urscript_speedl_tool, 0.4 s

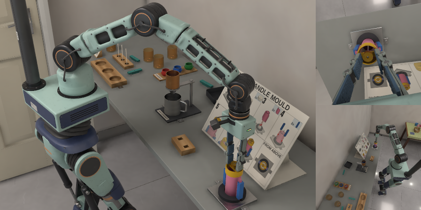R 234 926 1130, 0 100 -1, -56 1 83, 35. Base. Camera 1078, -1 53 85, 100 2 0

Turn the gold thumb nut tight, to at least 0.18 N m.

speedl(in_tool([0.001, -0.001, -0.002, 0.02, -0.02, -1.93]), a=5)
rq_move(190)
set_base([0.000, 0.000, 0.000])
